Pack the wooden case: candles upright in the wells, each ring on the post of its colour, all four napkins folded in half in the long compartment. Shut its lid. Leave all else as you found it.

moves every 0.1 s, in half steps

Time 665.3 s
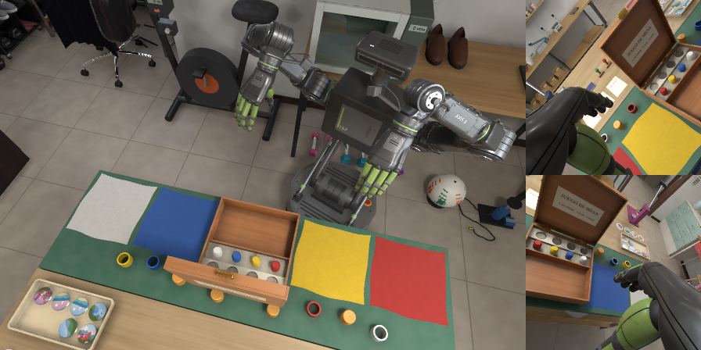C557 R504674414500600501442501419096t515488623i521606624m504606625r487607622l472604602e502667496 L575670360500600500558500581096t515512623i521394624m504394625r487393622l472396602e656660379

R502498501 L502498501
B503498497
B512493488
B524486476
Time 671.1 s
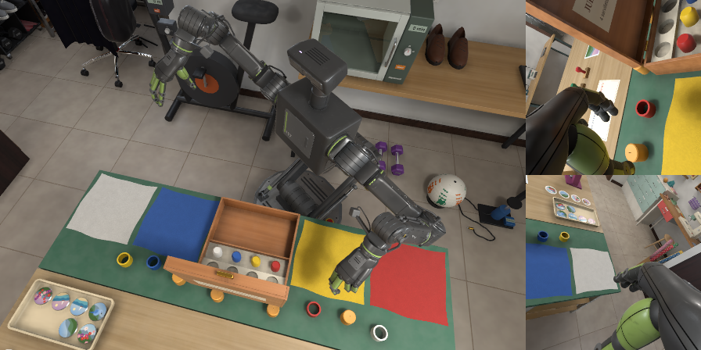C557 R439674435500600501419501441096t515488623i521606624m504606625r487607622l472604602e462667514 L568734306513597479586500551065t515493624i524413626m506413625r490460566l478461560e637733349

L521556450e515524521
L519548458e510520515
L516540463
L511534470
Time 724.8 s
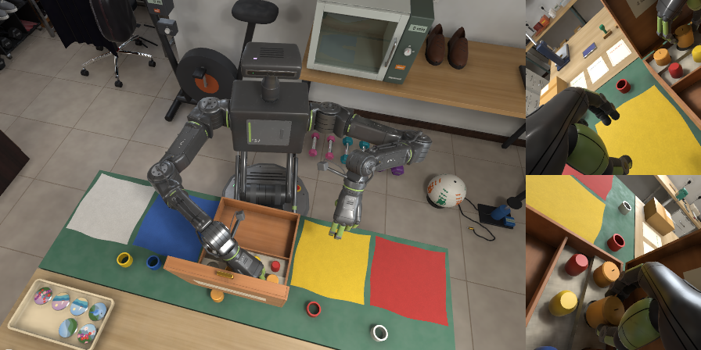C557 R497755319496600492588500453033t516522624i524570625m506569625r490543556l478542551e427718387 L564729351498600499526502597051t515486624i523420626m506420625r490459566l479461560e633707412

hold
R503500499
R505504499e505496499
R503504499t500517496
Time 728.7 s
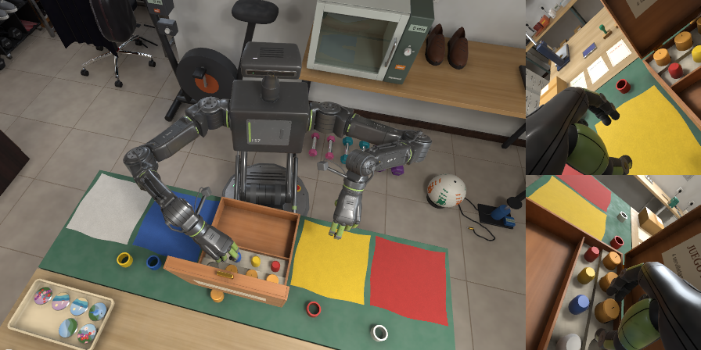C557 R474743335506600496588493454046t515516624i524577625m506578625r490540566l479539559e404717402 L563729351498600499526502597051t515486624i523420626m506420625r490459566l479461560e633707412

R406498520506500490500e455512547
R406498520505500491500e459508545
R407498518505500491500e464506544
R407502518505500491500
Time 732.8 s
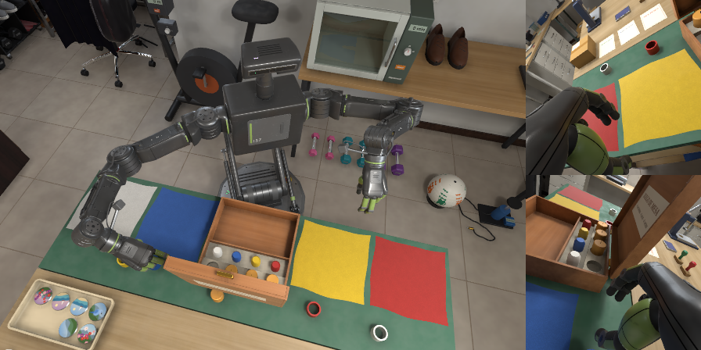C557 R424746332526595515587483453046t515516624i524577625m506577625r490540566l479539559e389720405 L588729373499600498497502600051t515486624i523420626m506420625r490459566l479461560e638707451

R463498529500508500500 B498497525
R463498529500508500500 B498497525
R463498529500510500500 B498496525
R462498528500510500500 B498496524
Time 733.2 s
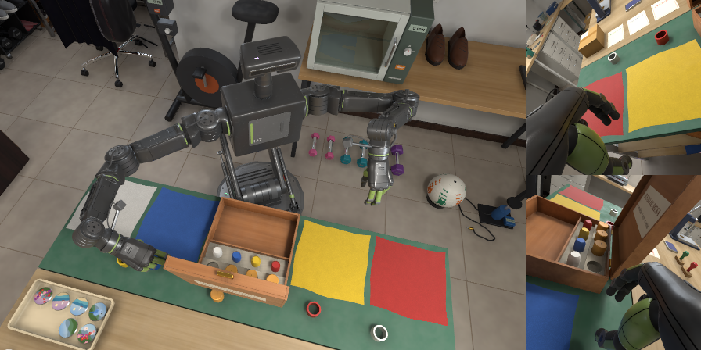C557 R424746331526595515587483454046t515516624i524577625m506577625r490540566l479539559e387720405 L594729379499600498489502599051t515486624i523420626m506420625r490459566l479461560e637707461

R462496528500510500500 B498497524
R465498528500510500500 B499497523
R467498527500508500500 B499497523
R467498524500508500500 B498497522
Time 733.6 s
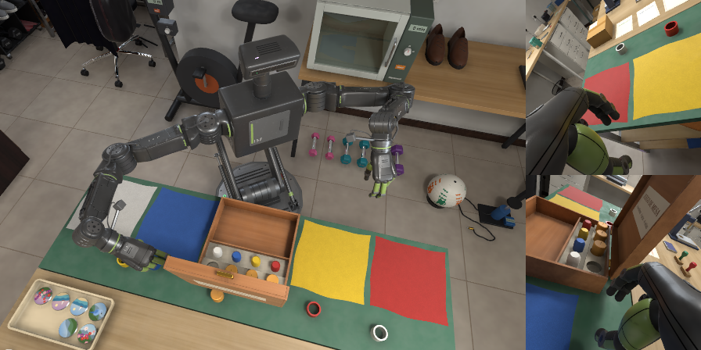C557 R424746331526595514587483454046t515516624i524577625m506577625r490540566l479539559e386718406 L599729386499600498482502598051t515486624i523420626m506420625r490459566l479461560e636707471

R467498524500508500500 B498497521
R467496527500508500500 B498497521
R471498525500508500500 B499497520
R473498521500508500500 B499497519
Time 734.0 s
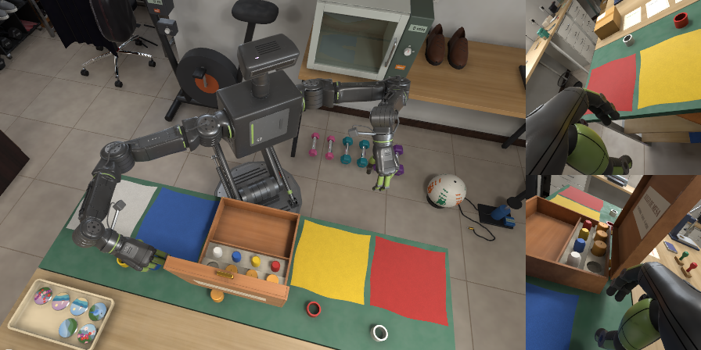C557 R425746331527595515587483454046t515516624i524577625m506577625r490540566l479539559e385716406 L602729393499600498476502597051t515486624i523420626m506420625r490459566l479461560e634707479

R473498521502506501500 B499497518
R474498519502506501500e490500524 B498498517
R477498519500506500500e490502524 B498498515
R480498518500506500500 B499498514
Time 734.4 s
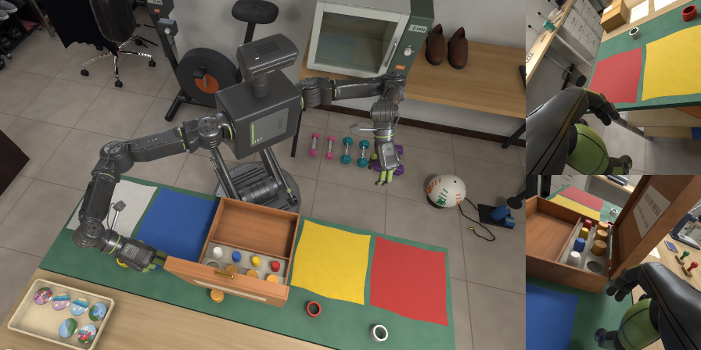C557 R424746331526595515587483454046t515516624i524577625m506577625r490540566l479539559e385715406 L605729398499600498471502596051t515486624i523420626m506420625r490459566l479461560e633707486

R482498515500506500500 B499498513
R484498511500504500500 B499499512
R486498512500504500500 B499499510
R488498512 B500499509
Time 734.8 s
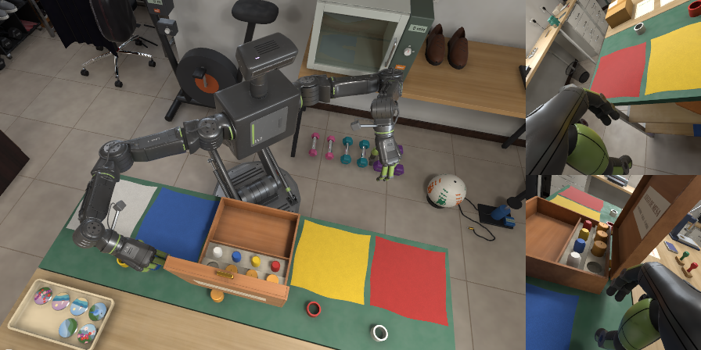C557 R425746331526595515587483454046t515516624i524577625m506577625r490540566l479539559e385714406 L607729402500600498468502595051t515486624i523420626m506420625r490459566l479461560e631707491

R490498508500502500500 B500499508
R492498505500502500500 B500499506
R494498506 B499499504
B499499503
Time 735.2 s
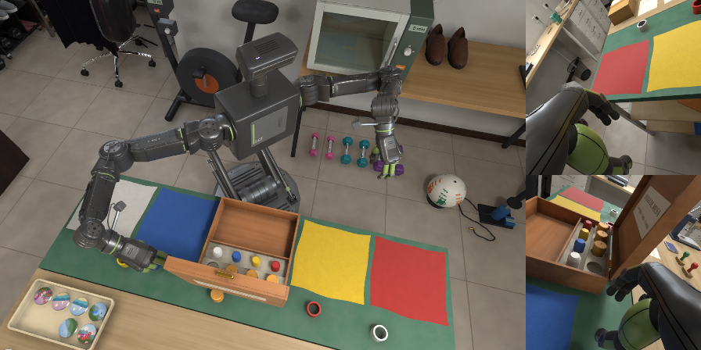C557 R425746331526595515587483454046t515516624i524577625m506577625r490540566l479539559e385714406 L608729403500600498466502594051t515486624i523420626m506420625r490459566l479461560e630707493

hold
R502496501
hold
hold
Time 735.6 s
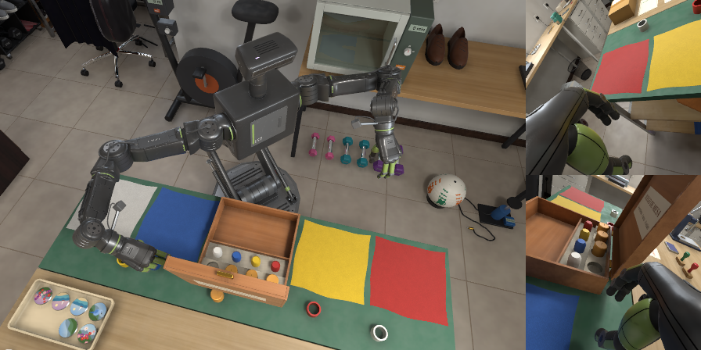C557 R425746331526595515587483455046t515516624i524577625m506577625r490540566l479539559e385714406 L608729404500600498466502594051t515486624i523420626m506420625r490459566l479461560e630707494

hold
R502504489503500499500t500496500i500504500m500504500
R501508475505502496500
R501514463508502495500
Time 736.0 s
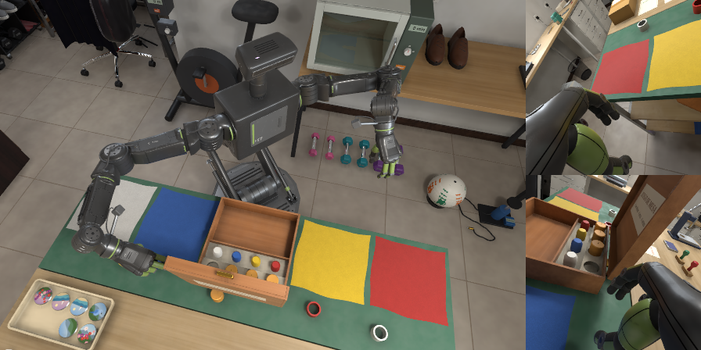C557 R425747328529594517587482453053t515513624i524581625m506581625r490540566l479539559e386714403 L607729404500600498466502594051t515486624i523420626m506420625r490459566l479461560e630707494

R501518456509502494500
R503520448509502494500
R505520445510502492500
R515520448510502492500
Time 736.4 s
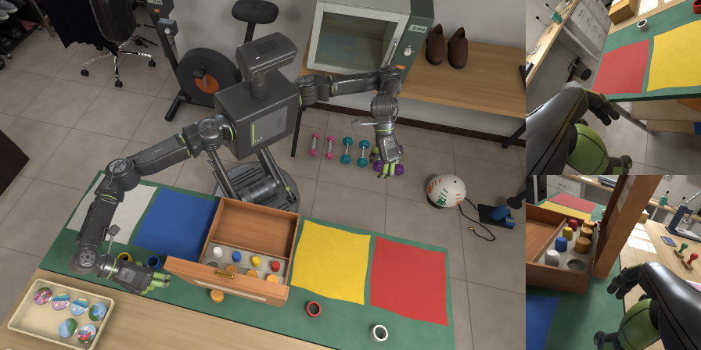C557 R426752317534591524585481451054t515512624i524581625m506581625r490540566l479539559e393718390 L607729404500600498466502594051t515486624i523420626m506420625r490459566l479461560e630707494

R527520456510500492500
R538518460510498492500
R545516464510498492500
R550514467510498492500
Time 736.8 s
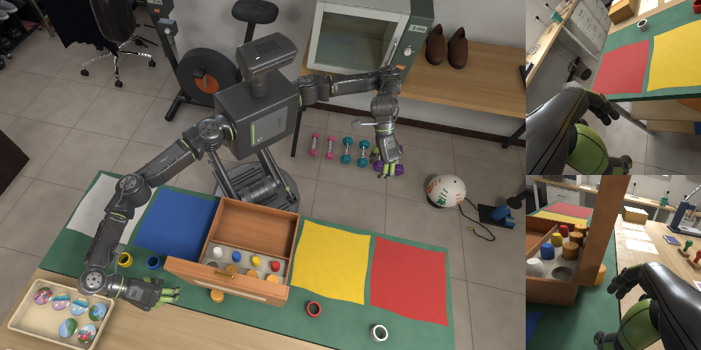C557 R434756308540586531584479450054t515512624i524581625m506581625r490540566l479539559e403721377 L608729404500600498466502594051t515486624i523420626m506420625r490459566l479461560e630707494

R553512474509496494500
R557508479509496494500
R558506481506496494500
R559504484506496494500
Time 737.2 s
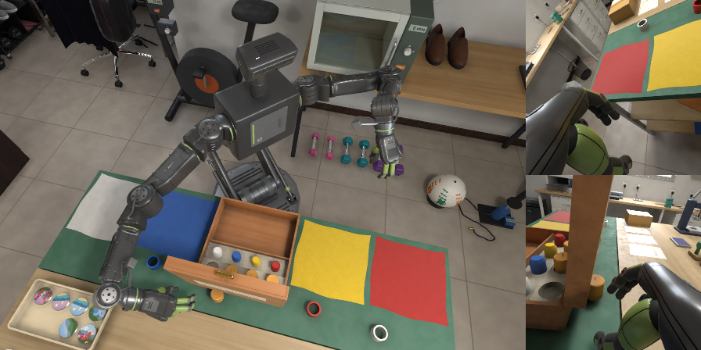C557 R447758304543582537585478452054t515512624i524581625m506581625r490540566l479539559e413724369 L608729404500600498466502594051t515486624i523420626m506420625r490459566l479461560e630707494

R559504484506498494500
R556504489506498494500
R551504493505498496500
R544504496504500498500
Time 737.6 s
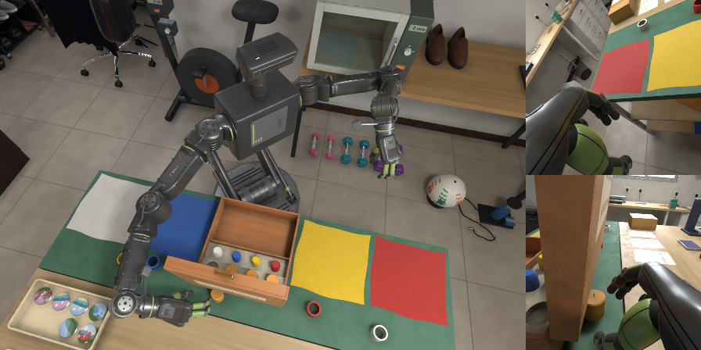C557 R458760301545579542585477452054t515512624i524581625m506581625r490540566l479539559e420726364 L608729404500600498466502594051t515486624i523420626m506420625r490459566l479461560e630707494

R539502498504500498500
R532500498
R523500497501500498500
R512498500
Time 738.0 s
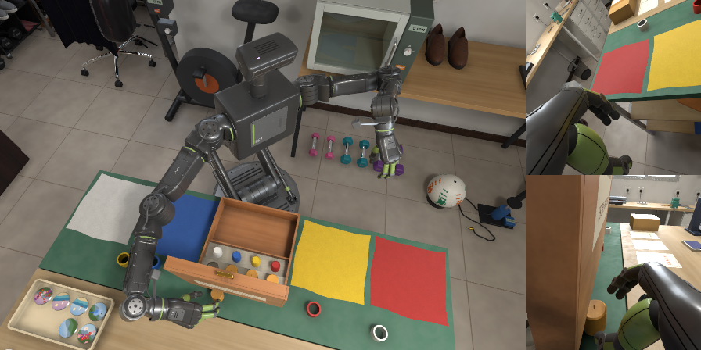C557 R464761301546577543584477451054t515512624i524581625m506581625r490540566l479539559e422727363 L608729404500600498466502594051t515486624i523420626m506420625r490459566l479461560e630707494

hold
R501496503
hold
R501498503
R504502505
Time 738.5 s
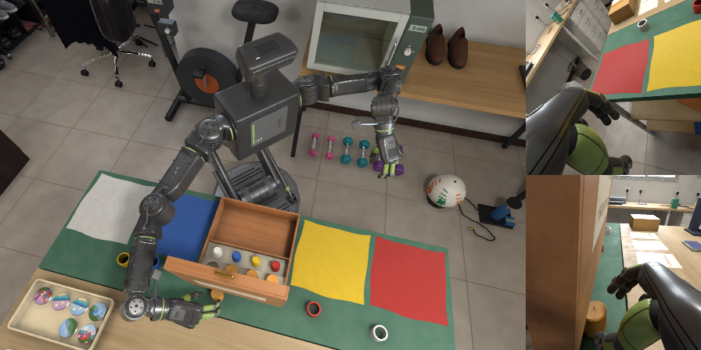C557 R464761301546577543584477451054t515512624i524581625m506581625r490540566l479539559e422728363 L608729404500600498466502594051t515486624i523420626m506420625r490459566l479461560e630707494

R509506508
R512508512
R512512512e484502511
R512512512
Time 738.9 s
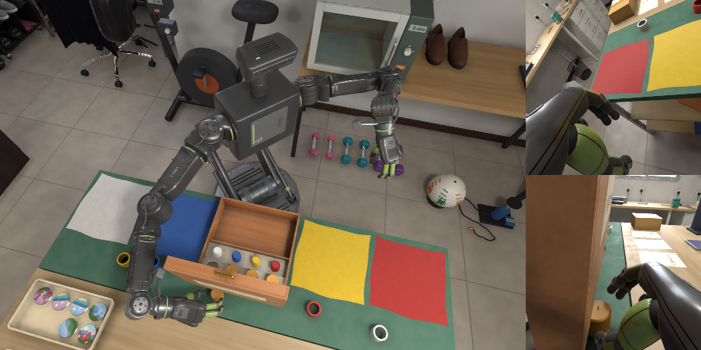C557 R466763302546577543584477451054t515512624i524581625m506581625r490540566l479539559e420729365 L608729404500600498466502594051t515486624i523420626m506420625r490459566l479461560e630707494

R513514513
R513514513
R512512512
R509510512
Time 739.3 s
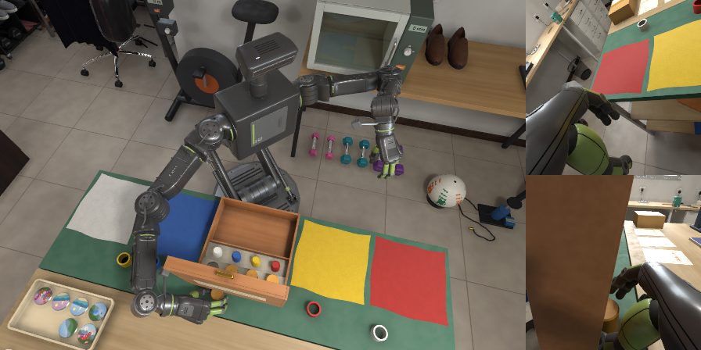C557 R469767305546577543584477451054t515512624i524581625m506581625r490540566l479539559e417730367 L608729404500600498466502594051t515486624i523420626m506420625r490459566l479461560e630707494

R506506509
hold
R501498503
hold
hold
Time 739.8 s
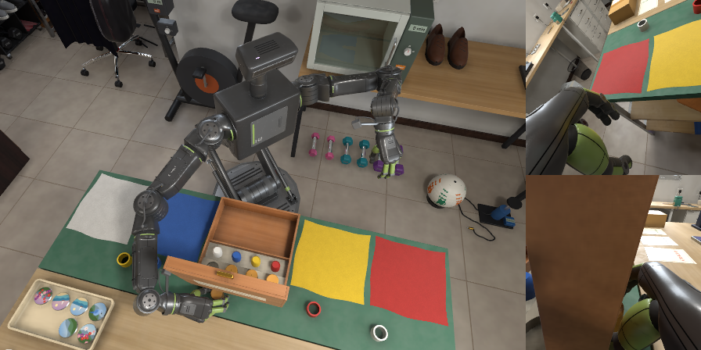C557 R470768306546577543584477451054t515512624i524581625m506581625r490540566l479539559e416730367 L608729404500600498466502594051t515486624i523420626m506420625r490459566l479461560e630707494

hold
hold
R503498502
hold
hold
R501496503
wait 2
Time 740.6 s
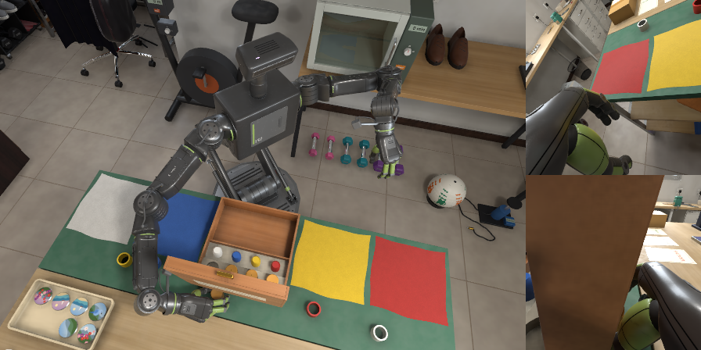C557 R470768306546577543584477451054t515512624i524581625m506581625r490540566l479539559e416730367 L608729404500600498466502594051t515486624i523420626m506420625r490459566l479461560e630707494

Rt500506500i500495500m500495500
hold
Rt500506500i500495500m500495500
Rt500505500i500495500m500495500
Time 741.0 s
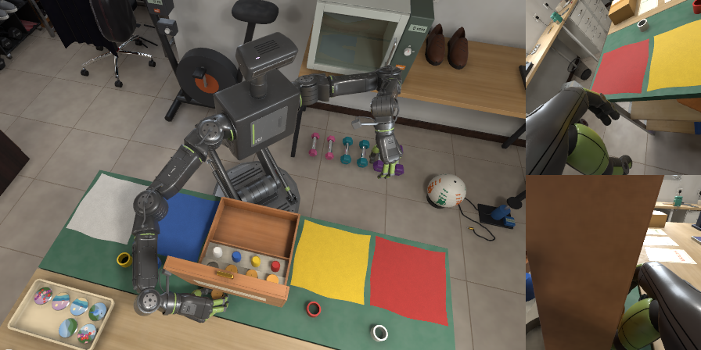C557 R470768306546577543584477451043t515518625i524576625m506576625r490540566l479539559e416730367 L608729404500600498466502594051t515486624i523420626m506420625r490459566l479461560e630707494

Ri500495500m500495500
Rt500504500i500495500m500495500
Rt500499500i500495500m500495500
Ri499500500m500495500
Rt500506499i499498499m500498499
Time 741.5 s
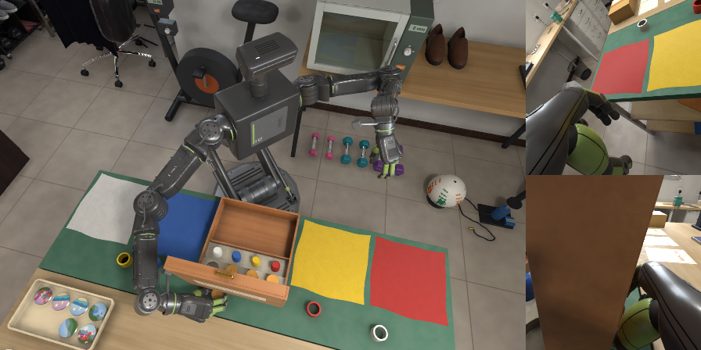C557 R470768306546577543584477451038t515518625i524571626m506570626r490540566l479539559e416730367 L608729404500600498466502594051t515486624i523420626m506420625r490459566l479461560e630707494

Rt501514497i499496499m500497498r500500498l500501498
Rt501520496i499492499m500495498r500500497l500500497
Ri499492499m500493498l501500497
Ri499491498m499491497r500500497l501500498
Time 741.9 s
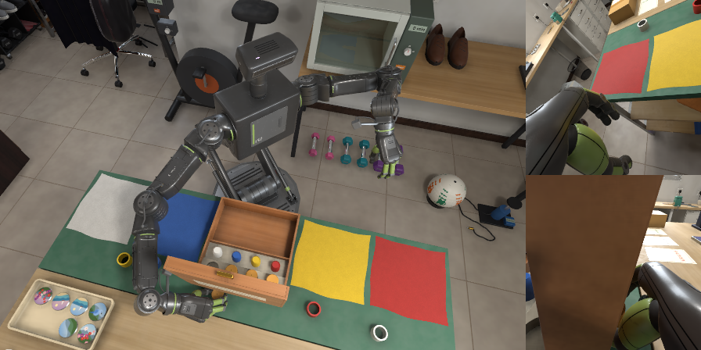C557 R470768306546577543584477451034t515522624i524571626m507571625r490540563l479539557e416730367 L608729404500600498466502594051t515486624i523420626m506420625r490459566l479461560e630707494

Rt502517496i499490497r500500497l501501498
Ri499490498l500500498
Ri499491498r500500497l500500498
hold
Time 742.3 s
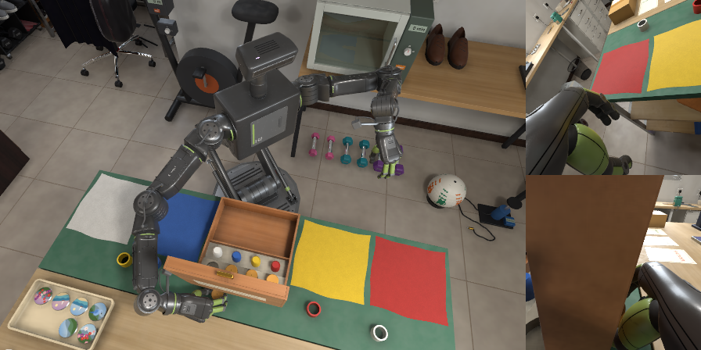C557 R470768306546577543584477451034t515521624i523571625m506570625r491540560l479540554e416730367 L608729404500600498466502594051t515486624i523420626m506420625r490459566l479461560e630707494

R497494498m500492498r500501497l500501498
R487490490
R476488485
R466490491500502500500t501518496r499501499l500501499
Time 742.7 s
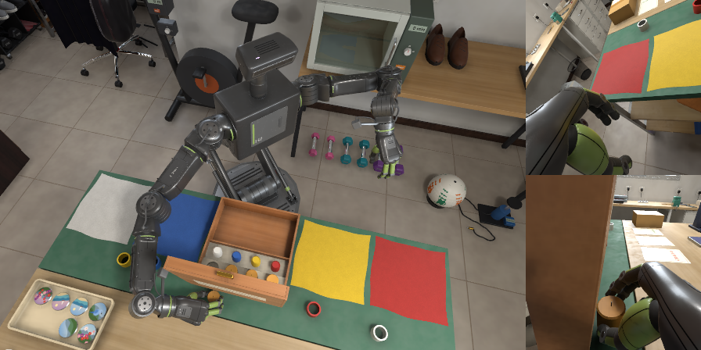C557 R467767303546577543584477451034t515521624i523571625m506570625r491541557l479540552e418730366 L608729404500600498466502594051t515486624i523420626m506420625r490459566l479461560e630707494

R455490496
R445490502500502500500
R441488509499502502500r500501499l500501499
R437488515495504504500
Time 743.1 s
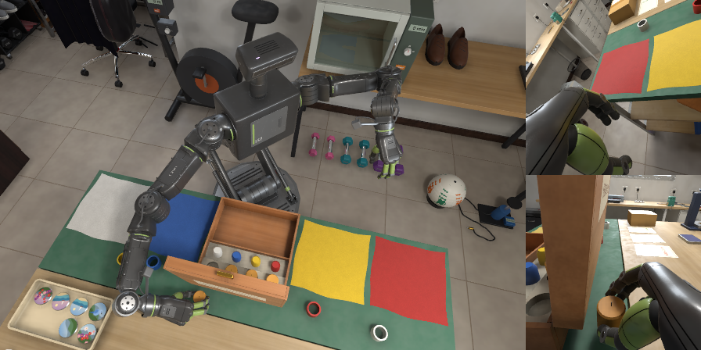C557 R455765304547578542583477449034t515521624i523571625m506570625r490542556l478542551e418729366 L608729404500600498466502594051t515486624i523420626m506420625r490459566l479461560e630707494

R433486522494504506500
R431484526493502508500
R431478528493504508500
R436474532494506506500
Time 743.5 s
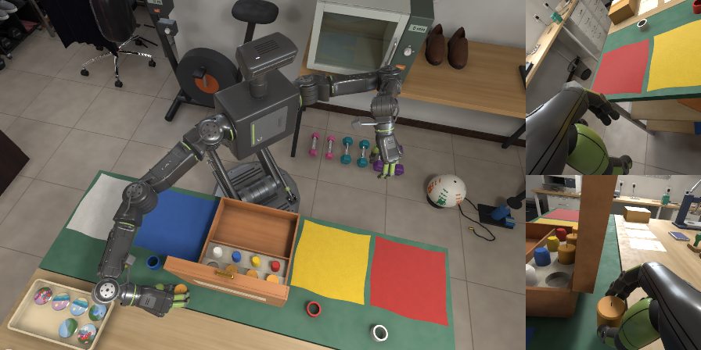C557 R440762308544582536583479448034t515521624i523571625m506570625r490542556l478542551e407726373 L608729404500600498466502594051t515486624i523420626m506420625r490459566l479461560e630707494

R443466536495508504500
R449458542496510502500
R456454546496514500500
R462456547497516501500
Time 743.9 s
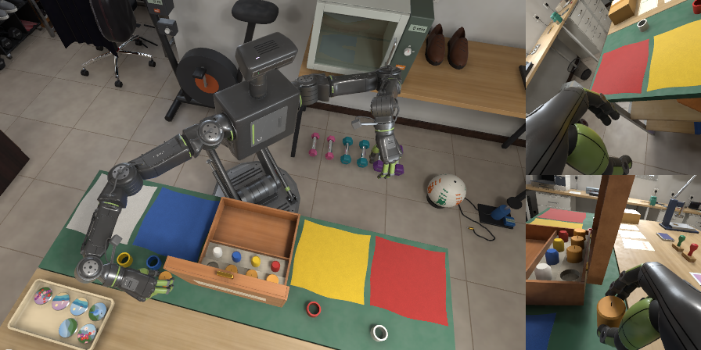C557 R429754317546584529578478442034t515521624i523571625m506570625r490542556l478542551e395719386 L608729404500600498466502594051t515486624i523420626m506420625r490459566l479461560e630707494

R474460547500518500500
R490466548502522497500e459462578
R500472549504524493500e464470586
R502472550505526491500e469480586
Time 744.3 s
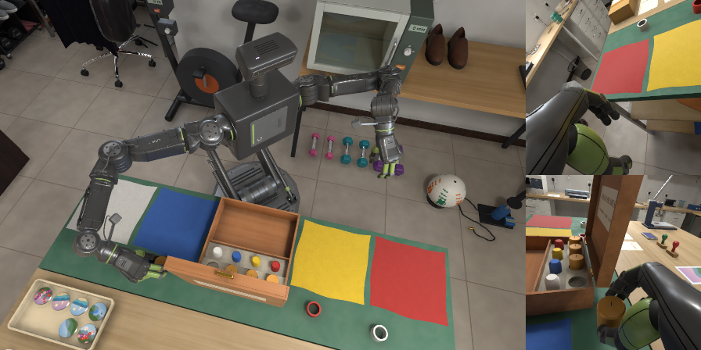C557 R427747327552582523567477429034t515521624i523571625m506570625r490542556l478542551e386711403 L608729404500600498466502594051t515486624i523420626m506420625r490459566l479461560e630707494

R505472550504526493500e474486585
R512474549504526493500e479494585
R529480545504524493500e485498575
R548486541503526495500e489506573
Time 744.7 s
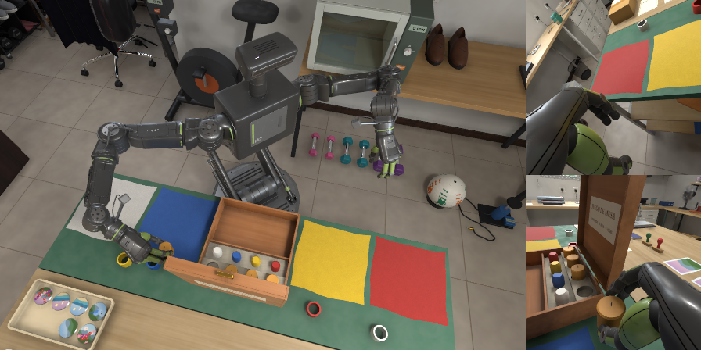C557 R431742337560579514550477417034t514521624i523571625m506570625r490542556l478542551e381709421 L607729404500600498466502594051t515486624i523420626m506420625r490459566l479461560e630707494

R562490537502526497500e492512568
R567490536502526497500e495512558
R565492528504524498500e499498539
R562494514501524498500
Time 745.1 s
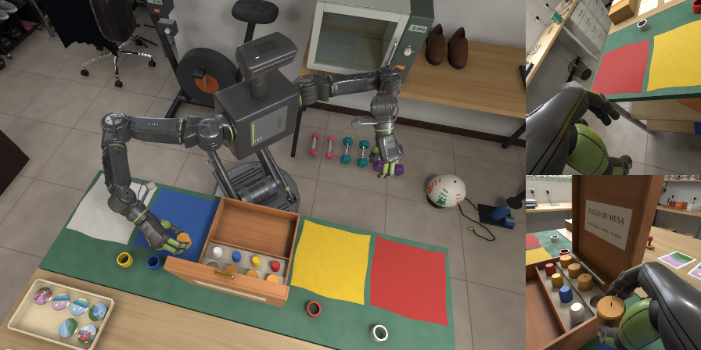C557 R445741343563578503533477408034t514521624i523571625m506570625r490542556l478542551e380710433 L607729404500600498466502594051t515486624i523420626m506420625r490459566l479461560e630707494

R556498504500522500500
R548498501500518500500
R540498499500514500500
R532498498500512500500
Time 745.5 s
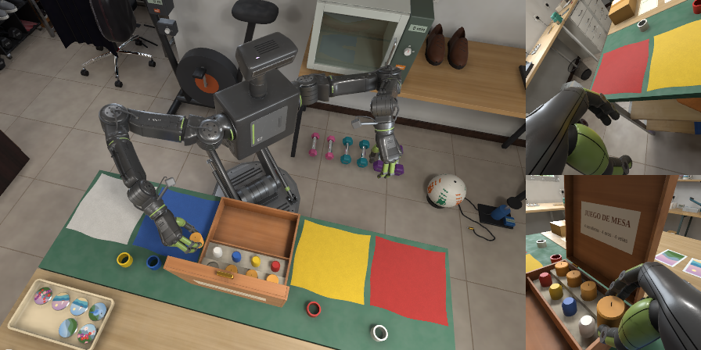C557 R454741343563578495521477405034t514521624i523571625m506570625r490542556l478542551e382701434 L608729404500600498466502594051t515486624i523420626m506420625r490459566l479461560e630707494

R522498499500508500500
hold
R503498499
hold
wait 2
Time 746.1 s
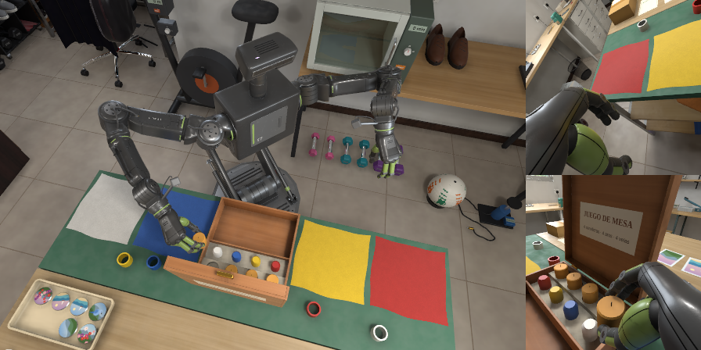C557 R456741343563578494519477404034t514521624i523571625m506570625r490542556l478542551e383697433 L608729404500600498466502594051t515486624i523420626m506420625r490459566l479461560e630707494

hold
R503500499
hold
R503500499
Rt503518496r500501500
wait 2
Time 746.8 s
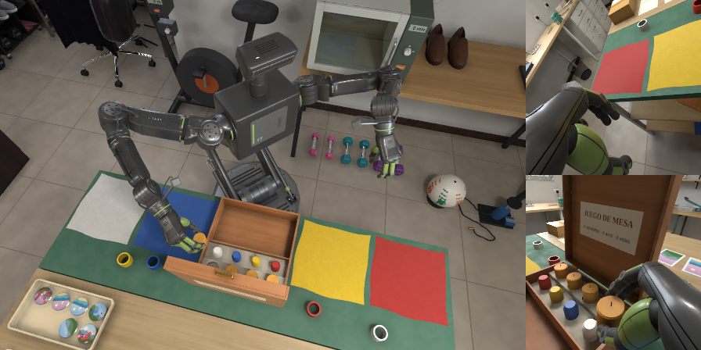C557 R456741343563578494519477404034t515521624i523571625m506570625r490543556l478542551e383697433 L608729404500600498466502594051t515486624i523420626m506420625r490459566l479461560e630707494

hold
R504498498 B500500499
R505498496 B500501497
R507500497500498500500 B500501496
R509498496 B501501495
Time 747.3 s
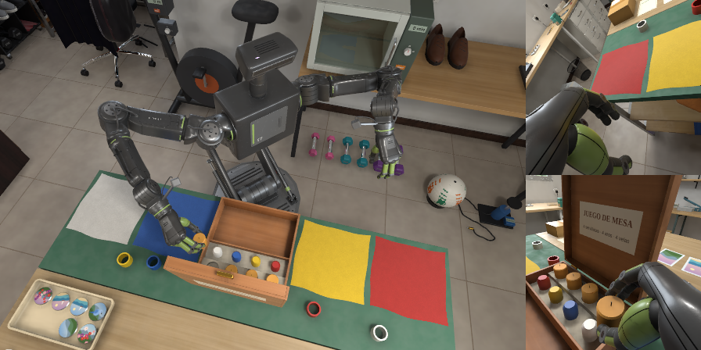C557 R456741343563578494518477404034t515521624i523571625m506570625r490543556l478542551e383697433 L607729403500600498466502594051t515486624i523420626m506420625r490459566l479461560e631707493

R510498495500498500500 B501501494
R511498493500498500500 B501501493
R513498494500496500500 B500502492
R513498494500496500500t501518496 B501502491
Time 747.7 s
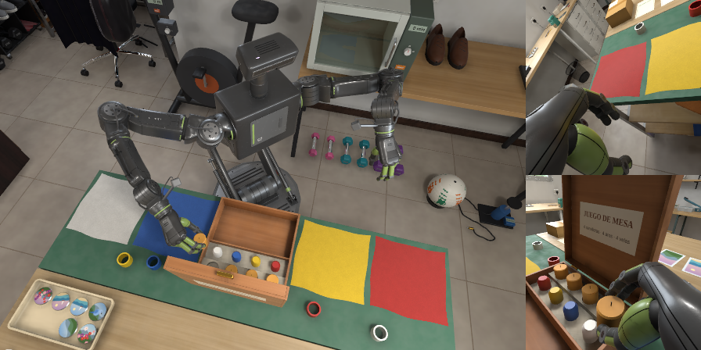C557 R456741342563577494519477404034t515521624i523571625m506570625r490543556l478542551e383697432 L607729401500600498468502595051t515486624i523420626m506420625r490459566l479461560e632707490

R513498494500496500500 B501502490
R517498492500496500500 B501502489
R518500490500496500500 B501503487
R520498491500494500500 B501503486
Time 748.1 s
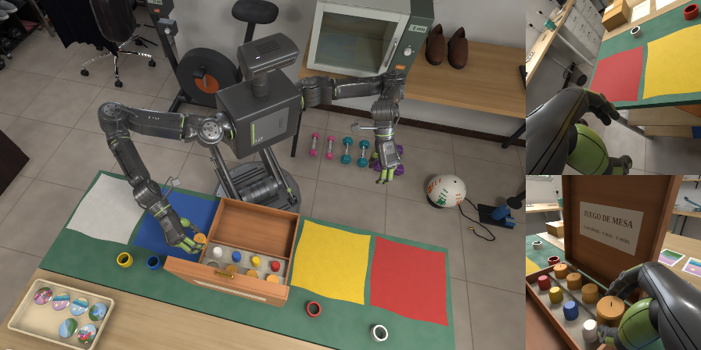C557 R456741342563577493518477404034t515521624i523571625m506570625r490543556l478542551e383697432 L605729398500600498472502596051t515486624i523420626m506420625r490459566l479461560e633707486

R522498490500494500500 B501503486
R522498490499494502500 B501503486
R522498487499494502500 B502503484
R523498488500494500500 B502503483
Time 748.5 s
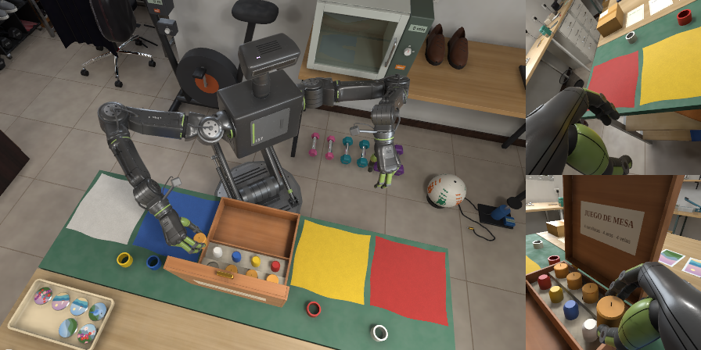C557 R456741342562578493519477404034t515521624i523571625m506570625r490543556l478542551e382698432 L603729393499600498476502597051t515486624i523420626m506420625r490459566l479461560e635707480

R526498488500494500500 B501503482
R527498486500492500500 B501504482
R526498488500492500500 B502504481
R529498487500492500500 B502504480
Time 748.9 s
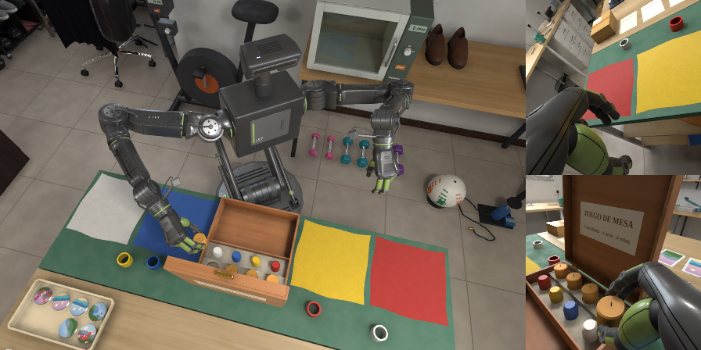C557 R456741342563578494519477404034t515521624i523571625m506570625r490543556l478542551e382699432 L600729388499600498481502598051t515486624i523420626m506420625r490459566l479461560e637707473

R530498485500492500500 B502504479
R528498484500492500500 B502504479
R530498485500492500500 B502505479
R532498486500492500500 B502505478
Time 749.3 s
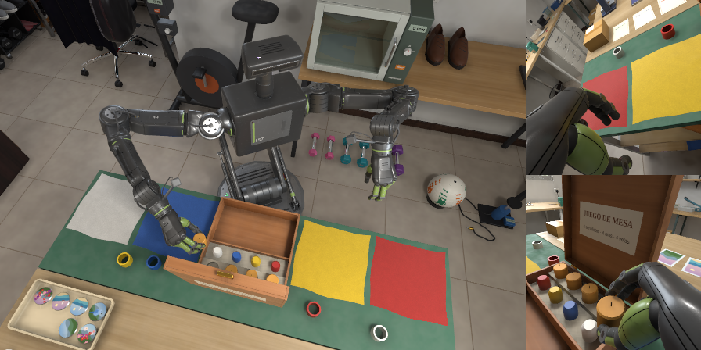C557 R456741342563578494519477404034t515521624i523571625m506570625r490543556l478542551e382702433 L597729382499600498488502599051t515486624i523420626m506420625r490459566l479461560e639707465

R533498485498490499500 B502505477
R534498483498490499500 B502504477
R534498483500490500500 B502505477
R533498485500492500500 B502505476
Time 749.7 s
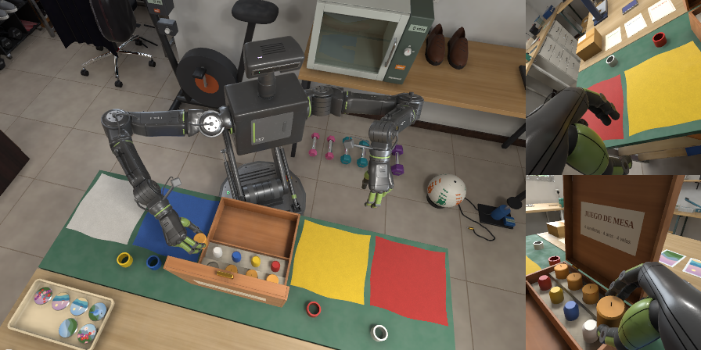C557 R457741342563577494519477405034t515521624i523571625m506570625r490543556l478542551e382707433 L593729376499600498494502600051t515486624i523420626m506420625r490459566l479461560e640707455

R533498485500492500500 B502505475
R535496484500490500500 B502505475
R534498483500490500500 B502505475
R535498484499490502500 B502505475
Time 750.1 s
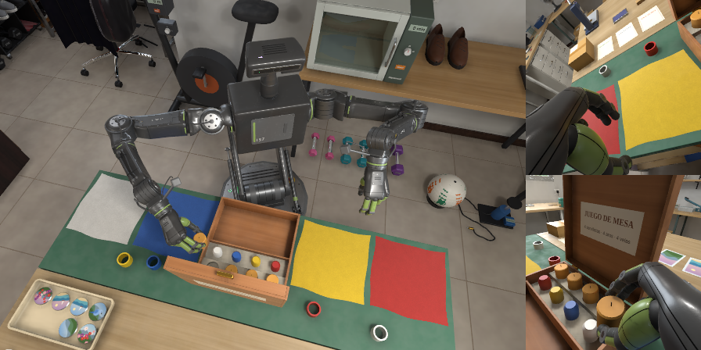C557 R456741343563577494518477404034t515521624i523571625m506570625r490543556l478542551e382715434 L588729369499600498502502600051t515486624i523420626m506420625r490459566l479461560e641707445

R534498483499490502500 B503505475
R535498481500490500500 B503505475
R535498481500490500500 B502505475
R535498484500490500500 B502505475
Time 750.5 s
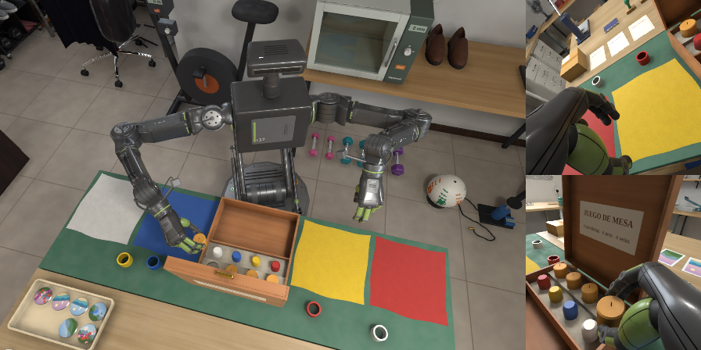C557 R456741342563578494519477404034t515521624i523571625m506570625r490543556l478542551e384724433 L582729363499600498510502600051t515486624i523420626m506420625r490459566l479461560e641707435

R534496486498490499500 B502505474
R535496484498490499500e519540458 B502505474
R535498484500490500500e520536456 B502505475
R534500483500492500500 B503505476
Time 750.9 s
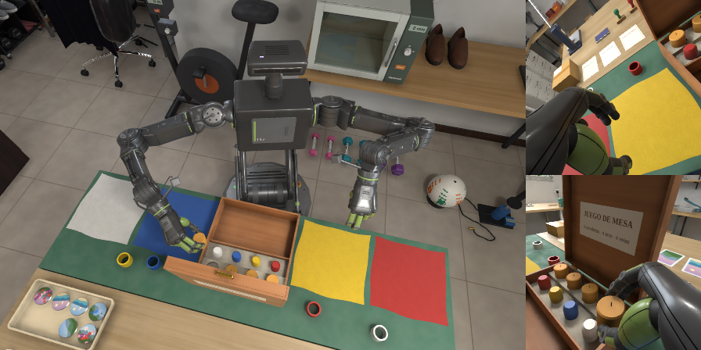C557 R456741343563577494518477404034t515521624i523571625m506570625r490543556l478542551e387731433 L576729358499600498517502598051t515486624i523420626m506420625r490459566l479461560e640707425

R534496483500492500500 B503505476
R534496483500490500500 B502505476
R534498486499490502500t500517496i499490498 B502505476
R533498487500490500500 B502505476
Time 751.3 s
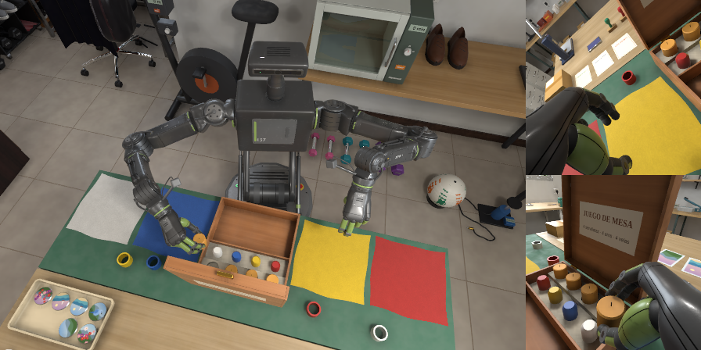C557 R456741342563578493518477404034t515521624i523570625m506570625r490543556l478542551e391736433 L570729353499600499524502597051t515486624i523420626m506420625r490459566l479461560e639707415

R532498486500490500500 B502505477
R530496485500492500500 B502505477
R532498486500492500500 B502504478
R529498487500492500500 B502504478
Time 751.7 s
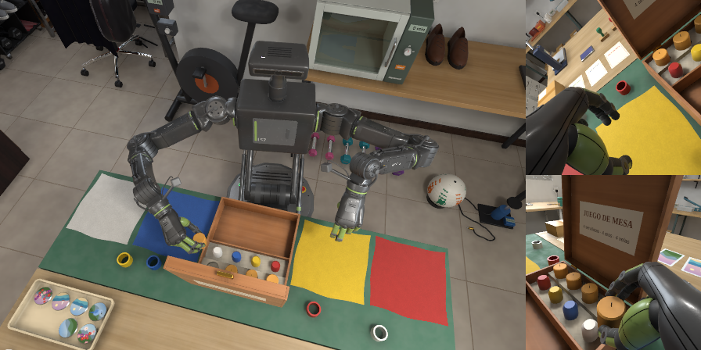C557 R456741342563578493518477404034t513521624i523570625m506570625r490543556l478542551e394738433 L564729348498600499531502595051t515486624i523420626m506420625r490459566l479461560e637707405

R528498489500492500500t503518496i499491498 B502504479
R526496488497492501500 B502504480
R527496486498492499500 B502504481
R526498488500492500500 B501504481
